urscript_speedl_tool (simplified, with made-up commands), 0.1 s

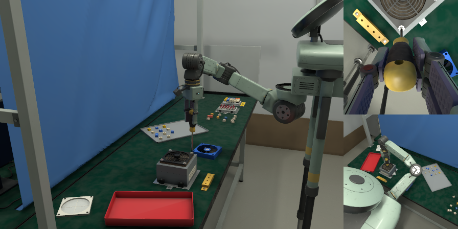R 80 447 1290, 0 100 0, -45 0 89, 30. Base. Camera 712, -1 31 95, 100 2 0

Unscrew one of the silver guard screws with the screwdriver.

speedl(in_tool([-0.010, 0.002, -0.001, 0.03, 0.02, -2.17]), a=5)
rq_move(210)
set_base([0.000, 0.000, 0.00])
